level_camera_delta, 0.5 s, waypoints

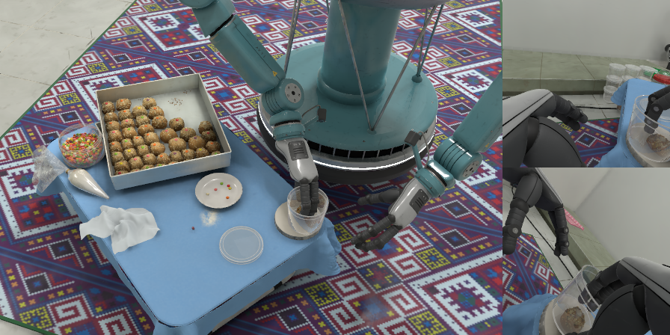R 122 811 683, 6 96 -26, 19 -26 -95, 40, tips 15 19 125, 21 74 126, 4 75 126. L 235 813 642, -73 66 18, 24 0 97, 92, tips 15 7 124, 21 -100 125, 4 -100 125. Camera 851, 1 72 70, 100 -2 0

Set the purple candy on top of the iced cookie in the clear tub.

R498449504500500500501t500500500i500500500m500500500 L500500500500500500499t500500500i500500500m500500500
